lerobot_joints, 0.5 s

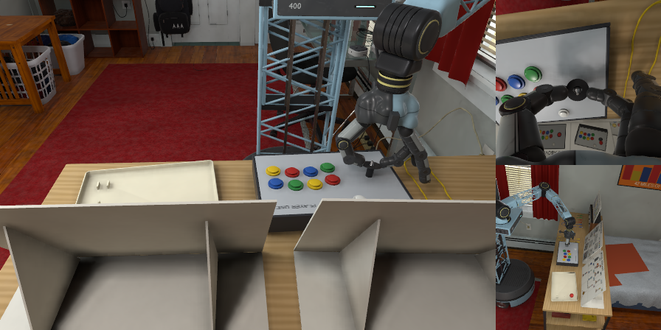R joints -58 83 -76 109 88 74 -135, 681 90 80, 1 -1 -100, 7 100 0, 30, tips 0 -29 158, 30 101 174, 0 24 160, -30 101 173. Torso joints 584. Camera 1319 -152 537, -81 -3 -59, -4 100 0
{"j1.pos": -58.2, "j2.pos": 82.9, "j3.pos": -75.6, "j4.pos": 108.7, "j5.pos": 87.8, "j6.pos": 73.7, "j7.pos": -135.1, "grip.pos": 20, "thumb_x.pos": 0.0, "thumb_y.pos": -29.4, "thumb_z.pos": 158.2, "index_x.pos": 30.3, "index_y.pos": 100.8, "index_z.pos": 173.6, "middle_x.pos": 0.0, "middle_y.pos": 24.1, "middle_z.pos": 160.2, "ring_x.pos": -30.3, "ring_y.pos": 101.2, "ring_z.pos": 173.0, "t1.pos": 583.9}

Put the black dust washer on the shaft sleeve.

{"j1.pos": -57.9, "j2.pos": 84.5, "j3.pos": -74.4, "j4.pos": 108.3, "j5.pos": 89.7, "j6.pos": 73.0, "j7.pos": -135.3, "grip.pos": 10, "thumb_x.pos": 0.0, "thumb_y.pos": -26.7, "thumb_z.pos": 156.9, "index_x.pos": 30.3, "index_y.pos": 99.8, "index_z.pos": 173.6, "middle_x.pos": 0.0, "middle_y.pos": 18.0, "middle_z.pos": 157.3, "ring_x.pos": -30.3, "ring_y.pos": 100.8, "ring_z.pos": 173.2, "t1.pos": 584.2}
